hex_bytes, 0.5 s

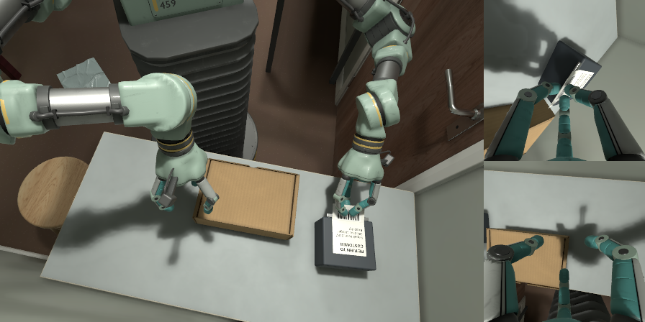R -84 570 153, 6 93 -36, -81 25 53, 73, tips 0 -45 146, 38 22 146, -38 22 147. L 278 644 150, -7 71 -70, 82 -36 -44, 9, tips 0 9 147, 12 -7 147, -13 -7 147. Base. Camera 1534, 4 92 38, 100 -4 0

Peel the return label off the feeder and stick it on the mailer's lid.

8008008008008008007CB8008008008008008008008008008038007EE800800800FFF8007E88017F480580785D82D805800800800
